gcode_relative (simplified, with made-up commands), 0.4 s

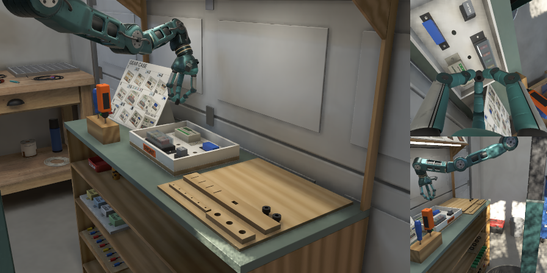R 580 210 1040, -26 2 -97, -56 81 17, 15, tips 0 -15 152, 15 8 152, -13 8 152. Base. Camera -148 -1057 1389, 52 79 -32, 83 -56 -1

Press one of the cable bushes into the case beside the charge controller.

G91 G1 X0.1 Y0.1 Z-6.0 A0.0 B0.0 C0.0 S0.4
M100 (index) -1.0 -1.0 -0.1
